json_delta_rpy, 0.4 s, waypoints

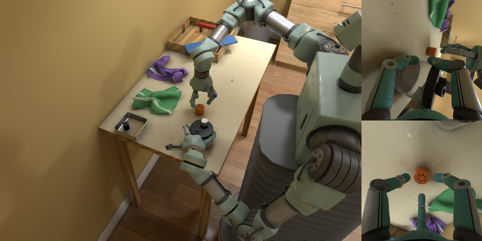R 464 -218 75, 0 0 -100, 99 14 0, 56, tips 0 -36 146, 31 18 146, -31 18 146. L 457 -56 44, 24 -87 -42, 57 -23 79, 69, tips 0 22 145, 17 -5 143, -77 -40 141. Base. Camera 283 662 961, 20 -63 -75, -96 -28 -1

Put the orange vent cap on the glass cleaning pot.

{"right": {"position": {"x": 0.2, "y": 0.9, "z": -40.9}, "grip": 0.36, "thumb": {"thumb_x": 0.0, "thumb_y": 1.3, "thumb_z": 0.6}, "index": {"index_x": -0.9, "index_y": -0.8, "index_z": 0.3}, "middle": {"middle_x": 0.7, "middle_y": -0.7, "middle_z": 0.1}}, "left": {"position": {"x": -0.5, "y": -0.4, "z": -3.5}, "rotation": {"roll": -0.3, "pitch": 0.5, "yaw": 0.0}, "grip": 0.38, "thumb": {"thumb_x": -2.0, "thumb_y": -17.6, "thumb_z": -8.8}, "index": {"index_x": -15.7, "index_y": -10.0, "index_z": -3.7}, "middle": {"middle_x": 38.9, "middle_y": 24.6, "middle_z": 7.2}}, "base": {"forward": 0.1, "left": 0.0, "turn_left": 0.0}}
